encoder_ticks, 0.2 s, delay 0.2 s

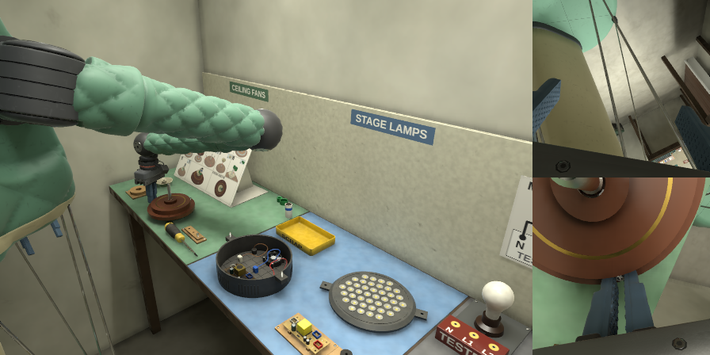R joints 69 18 -102 105 70 -78 -7, 569 108 45, -8 -1 -100, -99 -13 8, 8. L joints -43 33 6 132 71 -85 42, 243 278 -7, -16 -65 -74, 51 -70 50, 110. Torso joints 869. Base. Camera -295 -895 679, 79 46 -41, 50 -87 -2
2836,2257,885,3242,2843,1158,1970,8,1564,2429,2117,3546,2851,1084,2522,110,869,0,0,2048

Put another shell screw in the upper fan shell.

2835,2256,885,3240,2842,1159,1969,23,1565,2429,2117,3545,2852,1083,2523,110,869,0,0,2048
